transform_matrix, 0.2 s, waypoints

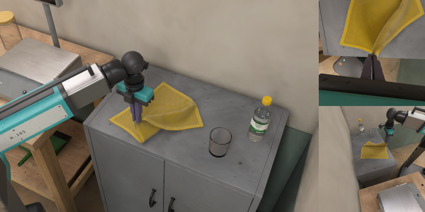R 154 -601 136, -1 0 -100, -78 -63 1, 4. Camera -663 -414 1106, 64 -22 -73, -32 -95 0
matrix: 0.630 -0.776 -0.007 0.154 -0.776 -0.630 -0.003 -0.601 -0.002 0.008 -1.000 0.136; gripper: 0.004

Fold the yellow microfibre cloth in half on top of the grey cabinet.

matrix: 0.634 -0.773 -0.003 0.183 -0.773 -0.634 0.002 -0.577 -0.003 0.001 -1.000 0.118
